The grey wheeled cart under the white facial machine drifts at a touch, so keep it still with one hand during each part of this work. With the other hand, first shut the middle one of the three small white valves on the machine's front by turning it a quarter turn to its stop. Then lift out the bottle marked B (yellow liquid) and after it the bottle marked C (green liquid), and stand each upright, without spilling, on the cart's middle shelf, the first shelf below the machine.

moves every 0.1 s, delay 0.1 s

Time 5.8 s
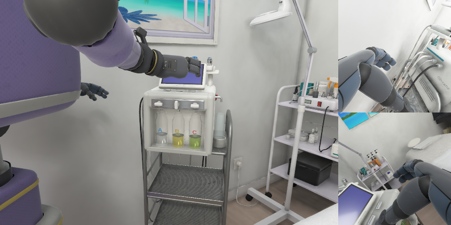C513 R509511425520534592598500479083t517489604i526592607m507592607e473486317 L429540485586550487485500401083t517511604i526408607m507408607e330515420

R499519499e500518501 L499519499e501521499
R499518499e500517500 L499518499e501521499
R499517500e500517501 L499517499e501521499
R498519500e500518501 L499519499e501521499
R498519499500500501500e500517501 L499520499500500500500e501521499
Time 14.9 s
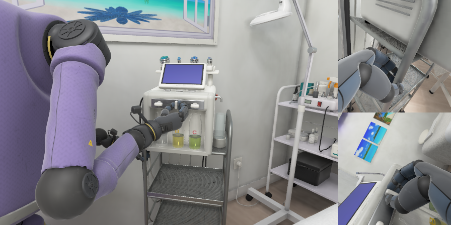C513 R506539439519466592598499479006t517530605i526552605m507552605e458551334 L475598468566556451440501420009t517472604i526447607m507447607e363549460

R500498499498500490500t501515495
R500498499497500486500
R499498499497500484500
R499498499497500483500
R500498499497500482500
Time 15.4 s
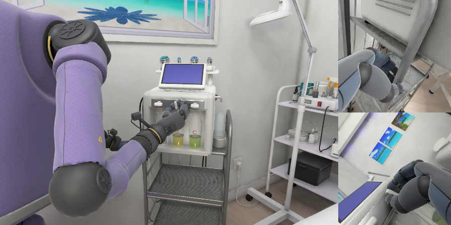C513 R506539439511467594594472480006t518530605i526552606m507552606e465549333 L475598468566556451440501420009t517472604i526447607m507447607e363549460

R500498499496500482500
R499498499496500483500
R499498499497500483500
R499499499497500483500
R499498499496499483500
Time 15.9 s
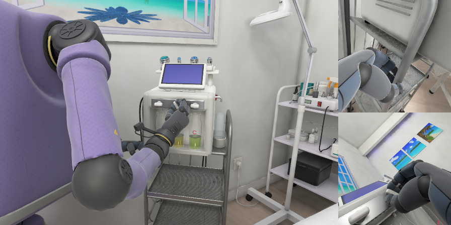C513 R507539439500472596579442482006t518530605i526552606m507552606e473546334 L475598468566556451440501420009t517472604i526447607m507447607e363549460

R499498499496499482500
R499498499497500482500
R499498499497500483500
R499498499496500483500
R499498499496500483500
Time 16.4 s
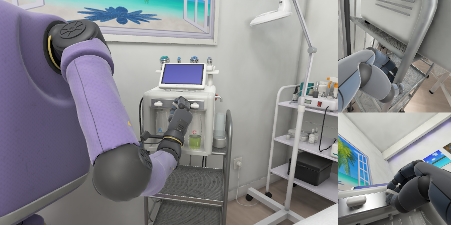C513 R507539439492480598556418488006t518530605i526552606m507552606e481542334 L475598468566556451440501420009t517472604i526447607m507447607e363549460

R498499499496500483500
R498499499497500483500
R498498499497500483500
R498498499496500482500
R498498499496499482500
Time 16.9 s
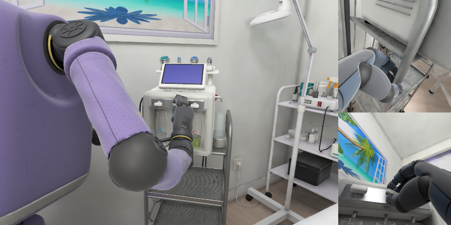C513 R507539439488490599525403494006t517531605i526553606m507553606e488537334 L475598468566556451440501420009t517472604i526447607m507447607e363549460

R498498499496499483500e515487501
R498499500496500483500
R497499499497500485500
R497499499498500489500t501512495i500489495m500494497
R497499500498500494500
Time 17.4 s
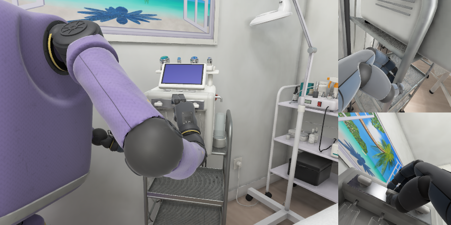C513 R507539439486500599497400500006t517531604i526553606m507553606e493532334 L475598468566556451440501420009t517472604i526447607m507447607e363550460

R497499499499500497500
hold
hold
Rt501506498i500494498m500497499
Rt499500500i500501500m500501500
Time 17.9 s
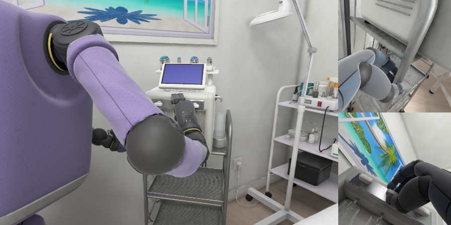C513 R507539439487501599494400500006t517531604i526553606m507553606e493531334 L475598468566556451440501420009t517472604i526447607m507447607e362550460

Rt500498500i500502500m500502500
Rt500496500i500503500m500503500
R498499500i500502500m500502500
Rt500498500
hold
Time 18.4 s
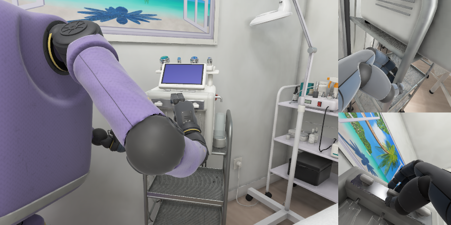C513 R507539439486501599494400501014t517527604i526557606m507557606e493531334 L475598468566556451440501420009t517472604i526447607m507447607e363550460

hold
R498499496t500493501i500505500m500507500
R496499490t500492501i500506500m500509500
R495500485500500502500t500486501i500511500m500513500
R495502484501501506500t500487500i500510500m500510500
R496504487503502510500
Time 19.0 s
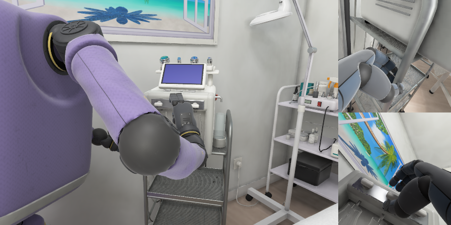C513 R505540434487500599499400500039t517514606i526568606m507568606e490530330 L475598468566556451440501420009t517472604i526447607m507447607e363549460

R497505493504503515500t500495500
R498506498504504518500
R498505499504504518500
R498505499504503517500
R499505499505503517500
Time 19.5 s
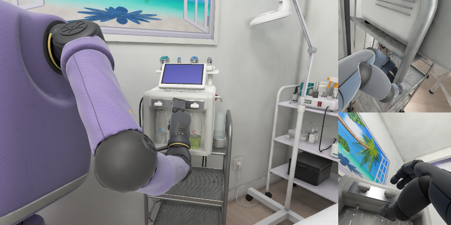C513 R505544432495490599530405492047t517509606i526571606m507571606e481538330 L475598468566556451440501420009t517472604i526447607m507447607e363549460

R499506499505504517500
R498506499504504518500
R498505499504504518500
R498505499504504518500e485509502
R498505499504503517500e485508502
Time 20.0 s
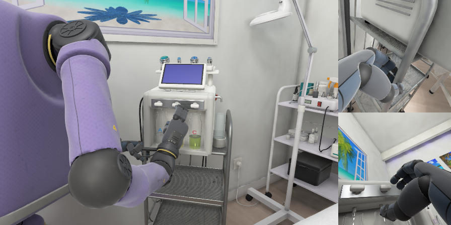C513 R505547432507481598559422481047t517509606i526571606m507571606e471544331 L475598468566556451440501420009t517472604i526447607m507447607e363549460

R498506498504503517500e481509502
R498505498504504518500e480509502
R498505499504504518500
R498505499504504518500
R499505499505504518500
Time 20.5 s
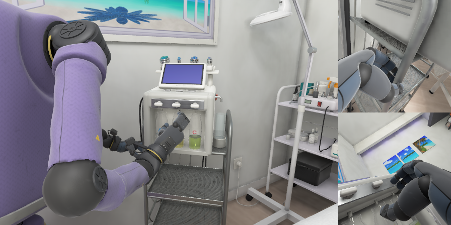C513 R504551432520479596581448471047t517509606i526571606m507571606e460548331 L475598468566556451440501420009t517472604i526447607m507447607e363550460

R498505499504503517500
R498505499503503517500e484503502
R499505500500503517500e492500500
R500506502495501514500e502496496
R500508505490498512500e509493494
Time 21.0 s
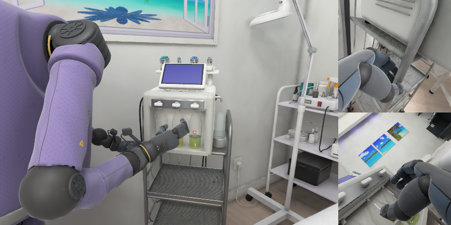C513 R505555432531486594591476466047t517509606i526571606m507571606e453549331 L475598468566556451440501420009t517472604i526447607m507447607e363550460

R501508506487497512500e506493494
R501507506486497512500e501495496
R500507506486497512500e502497498
R501508506486497512500e511497499
R501508507486497512500e523496500
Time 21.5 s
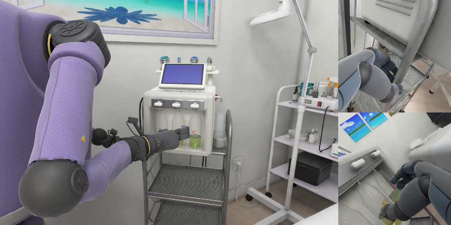C513 R506561436526517595597491476047t517509606i526571606m507571606e457545328 L475598468566556451440501420009t517472604i526447607m507447607e363549460

R500507506487497511500e528495501
R500506504490498508500
R500503502493499505500
R499500501
hold
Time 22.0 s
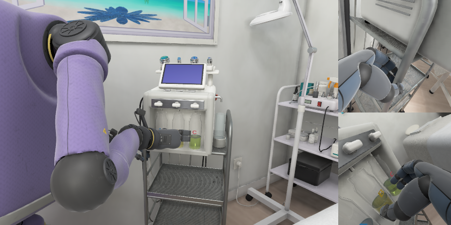C513 R506565438519535592598500480047t517509606i526571606m507571606e467543329 L475598468566556451440501420009t517472604i526447607m507447607e363549460

hold
R499499499
R499499501
R500499504
R501499508
R502500512
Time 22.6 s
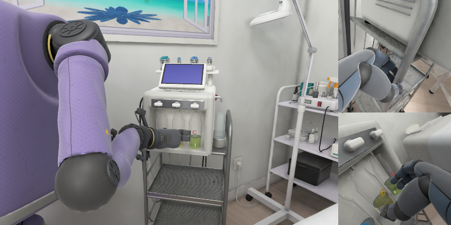C513 R506565441519535592598500480047t517509606i526571606m507571606e468545331 L475598468566556451440501420009t517472604i526447607m507447607e363549460

R503500514
R503499515501500500500
R502499512
R501499507
R500499503
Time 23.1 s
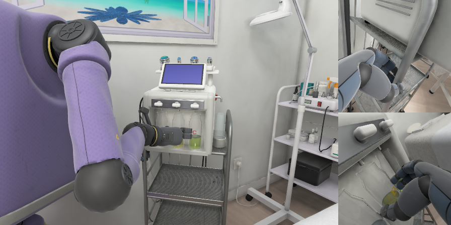C513 R508566448519534592598500479047t517509606i526571606m507571606e472550337 L475598468566556451440501420009t517472604i526447607m507447607e363549460

R499499501
R499499501t500506500i500495500m500495500
R499498501
Rt500506500i500495500m500495500
R499498500t500499500i500501500m500495500
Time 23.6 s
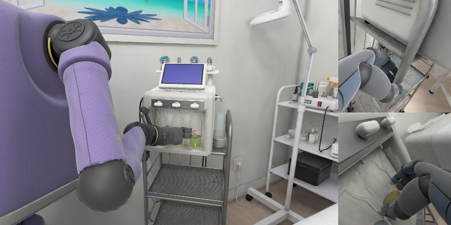C513 R508566448519534592598500479041t517512606i526568606m507568606e472551338 L475598468566556451440501420009t517472604i526447607m507447607e363549460

Rm500498500
Rt500506500i500497500 Lt501482493
Rt501513499i500493499m500496500
Rt501517497i500490498m500494499
hold
